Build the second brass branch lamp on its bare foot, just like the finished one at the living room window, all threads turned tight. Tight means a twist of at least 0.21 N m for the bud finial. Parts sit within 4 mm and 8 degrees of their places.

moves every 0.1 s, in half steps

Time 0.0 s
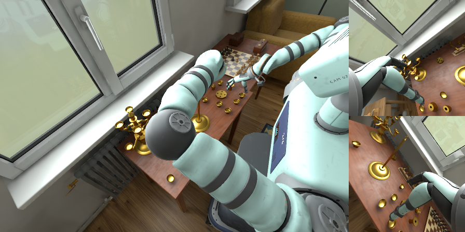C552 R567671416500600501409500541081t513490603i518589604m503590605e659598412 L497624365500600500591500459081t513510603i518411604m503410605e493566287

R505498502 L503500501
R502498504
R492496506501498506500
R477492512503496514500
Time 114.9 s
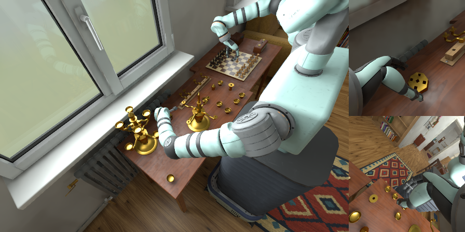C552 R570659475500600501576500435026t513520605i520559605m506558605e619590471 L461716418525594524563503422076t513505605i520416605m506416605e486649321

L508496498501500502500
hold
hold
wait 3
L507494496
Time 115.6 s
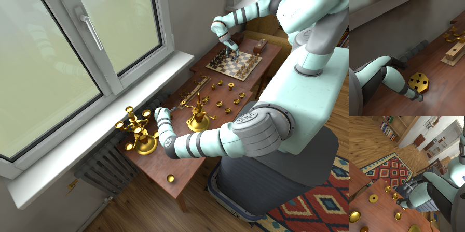C552 R570659475500600500576500435026t513520605i520559605m506559605e619590471 L461716418525594525563504422076t513505605i520416605m506416605e486649321

hold
L508496498
hold
hold
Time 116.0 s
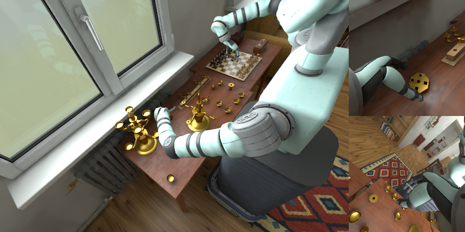C552 R570659475500600500576500435026t513520605i520559605m506559605e619590471 L461716418525594525563504422076t513505605i520416605m506416605e486649322

L513510500t500496500i500503500m500504500
L517524502501498502500t500496501i500502500m500502500
L518528504t500499500m500502500
L518528504t500498500i500501500m500501500
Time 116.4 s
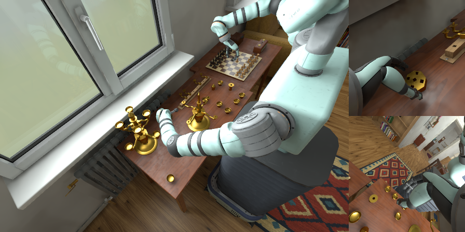C552 R570659475500600501576500435026t513520605i520559605m506559605e619590471 L462721420524594526563505423071t513502605i520419605m506419605e489651324

L518522504t500493501i500504501m500504500
L517516502t500501500i501500500m500501500
L514506497t500497500i500502500m500503500
Lt500503499i500499499m500499500
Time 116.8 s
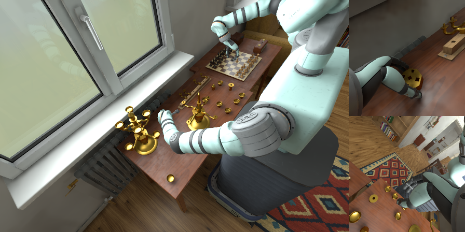C552 R570659475500600500576500435026t513520605i520559605m506559605e619590471 L463725421524594526563505423065t513499605i520421606m506421605e491652328

Lt500499500i499500500m500501500
Lt500502499i500499500m500498500
Lt500499499i500503500m500503500
Lt500497500i500504500m500505500
Lt500495500i500504500
Lt500495500i500504500m500505500
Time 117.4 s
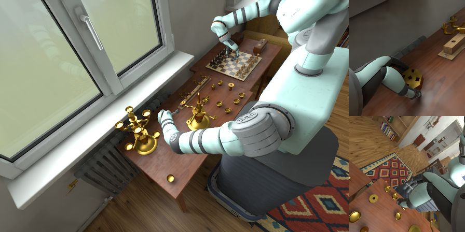C552 R570659475500600500576500435026t513520605i520559605m506559605e619590471 L463725421524594526563505423060t513498605i520424605m506425605e491652328

Lt500496500i500504500m500505500
Lt500496500i500504500m500505500
Lt499500500i500504500m500505500
Li500505500m500499500
Lt500497500i500501500m500501500
Lt501490500i500502500m500504499
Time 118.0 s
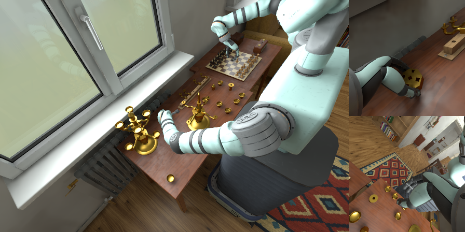C552 R570659475500600500576500435026t513520605i520559605m506558605e619590471 L463725421524594526563505423053t513495605i520429605m506429605e491652328

Lt501483499i500505500m500508499
Lt501482499i500507500m500508499
Lt501482498i499508499m499509498
Li499508499
L512490496
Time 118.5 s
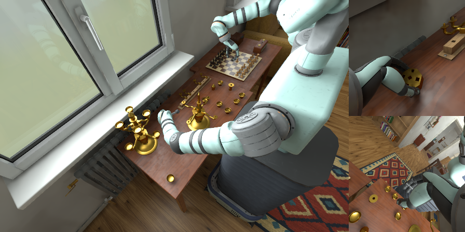C552 R570659475500600500576500435026t513520605i520559605m506559605e619590471 L463725421524594526563505423051t513493605i519430605m505430605e491652328

L512478496m500509499
L512464496
L512460496
L511462495
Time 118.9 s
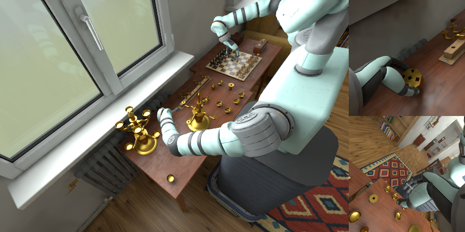C552 R570659475500600500576500435026t513520605i520559605m506559605e619590471 L463720421524594526564505423051t513493605i519429605m505430605e490651325

L512474496
hold
hold
hold
L517474494
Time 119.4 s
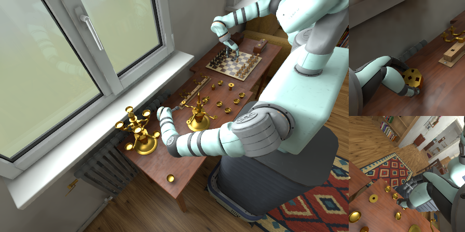C552 R570659476500600500576500435026t513520605i520559605m506559605e619590471 L463718421524594526563505423051t513493605i519429605m505430605e489651324

L526452489500502500500
L537428485500508500500e477472478
L545406483500516500500e468458476
L551392485500524500500e462446479
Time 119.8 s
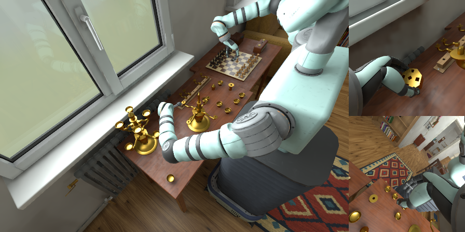C552 R570659475500600500576500435026t513520605i520559605m506559605e619590471 L469703418524594525559506419051t513493605i519429605m505430605e484646316

L555390485497532499500
L557386489497540499500
L557388489497548499500
L560388489499556498500
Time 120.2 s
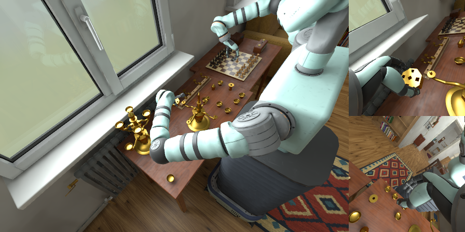C552 R570659475500600500576500435026t513520605i520559605m506559605e619590471 L480680415530594516534505406051t513493604i519429605m505430605e476632311

L564390489500560500500
L569392489500566500500
L571398490497572499500
L575412488500574500500
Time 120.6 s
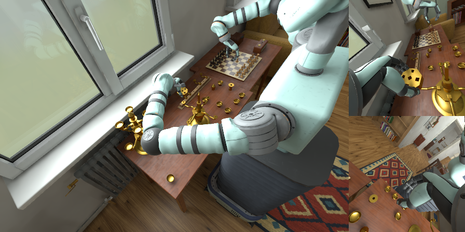C552 R570659475500600501576500435026t513520605i520559605m506559605e619590471 L494658412533595500486505401051t513493604i519429605m505430605e472620315

L580432486500574500500
L578464485500564500500
L572492483499550498500
L553510484499530498500
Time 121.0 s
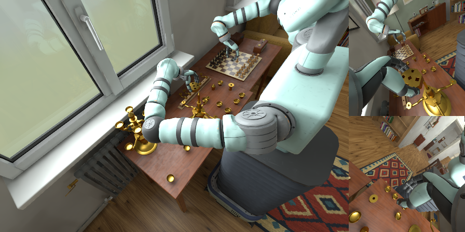C552 R570659476500600500576500435026t513520605i520559605m506559605e619590471 L509650408529595486443505418051t513493604i519429605m505430605e473618324

L533514490500514500500
L517510494500506500500
hold
hold
